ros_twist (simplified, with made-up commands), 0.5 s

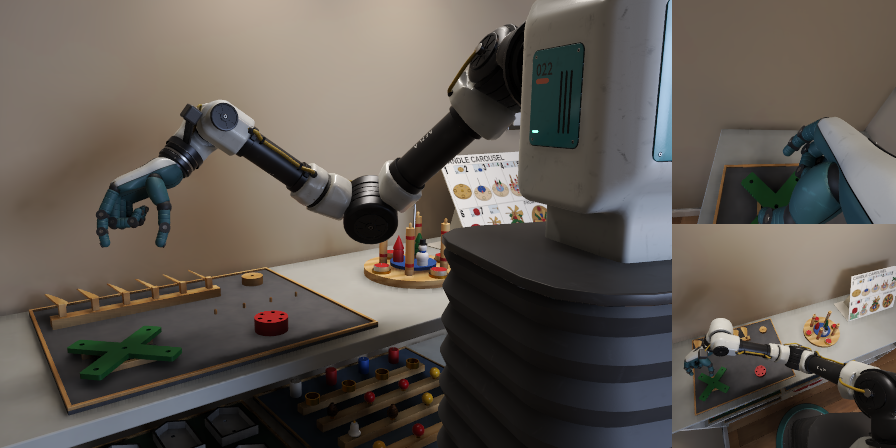R 562 -318 1020, 7 47 -88, 100 -5 5, 42, tips 15 8 125, 15 86 125, 6 43 74, -10 40 66, -22 39 60. Base. Camera 471 530 1205, -25 -95 -20, -97 26 0

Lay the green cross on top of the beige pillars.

twist: {linear: {x: 0.033, y: -0.009, z: -0.173}, angular: {x: -0.29, y: 0.01, z: 0.46}}
gripper: {position: 0.042}
thumb: {thumb_x: 0.000, thumb_y: 0.000, thumb_z: 0.000}
index: {index_x: 0.000, index_y: 0.000, index_z: 0.000}
middle: {middle_x: 0.000, middle_y: 0.000, middle_z: 0.000}
ring: {ring_x: 0.000, ring_y: 0.000, ring_z: 0.000}
little: {little_x: 0.000, little_y: 0.000, little_z: 0.000}
cmd_vel: {linear: {x: 0.000, y: 0.000}, angular: {z: 0.000}}
